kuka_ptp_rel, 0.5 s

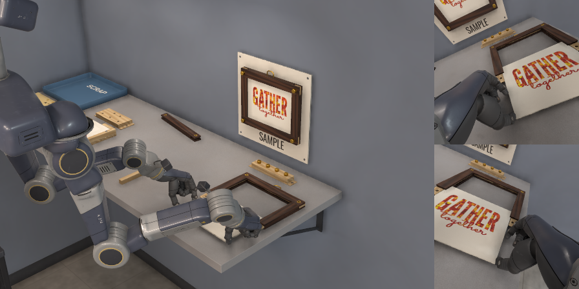R joints 18 18 23 91 29 -85 -29, 485 -347 938, 4 31 -95, 100 -6 3, 27, tips 15 18 125, 16 76 125, 6 43 74, -10 40 66, -22 39 60. L joints -33 25 -12 82 -13 -69 54, 489 -125 941, 3 -30 -95, -100 -2 -3, 25, tips 11 -20 124, 14 -75 126, 6 -44 73, -10 -40 65, -21 -39 59. Torso joints 689. Base. Camera -514 -1364 1964, 60 65 -46, 73 -69 -3

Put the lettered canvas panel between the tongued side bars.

R: PTP_REL {A1 -0.86, A2 -3.67, A3 1.67, A4 -0.57, A5 9.67, A6 11.79, A7 -5.81}
R: GRIP(27.3)
R: SET_index({index_x -1.1, index_y -0.2, index_z 0.0})
L: PTP_REL {A1 -0.34, A2 -2.87, A3 -1.73, A4 -0.69, A5 -12.00, A6 10.29, A7 7.03}
L: GRIP(27.7)
L: SET_thumb({thumb_x 4.2, thumb_y 1.1, thumb_z -0.5})
